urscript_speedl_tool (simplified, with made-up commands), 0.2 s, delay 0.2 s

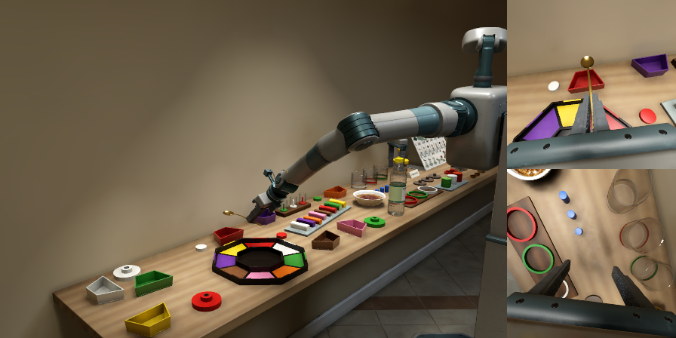R 771 643 2425, 0 100 -1, -24 0 97, 94. L -17 642 1675, -51 71 49, 69 0 72, 6. Base. Camera 764, 0 26 97, 100 1 0

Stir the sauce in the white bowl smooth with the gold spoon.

right: speedl(in_tool([0.010, -0.007, -0.006, -0.01, -0.01, 0.00]), a=5)
right: rq_move(67)
left: speedl(in_tool([-0.005, -0.013, 0.005, 0.00, 0.00, 0.00]), a=5)
left: rq_move(255)
set_base([-0.001, 0.005, 0.00])
